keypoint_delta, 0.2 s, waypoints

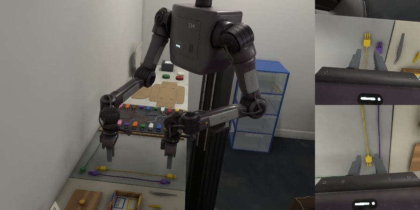R -168 774 1104, 0 100 0, -12 0 -99, 32. L 99 773 1072, 0 100 0, -12 0 -99, 32. Base. Camera 852, 2 42 91, 100 -6 0

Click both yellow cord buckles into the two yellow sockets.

R485519500501501502501501502 L502519500 B500500500
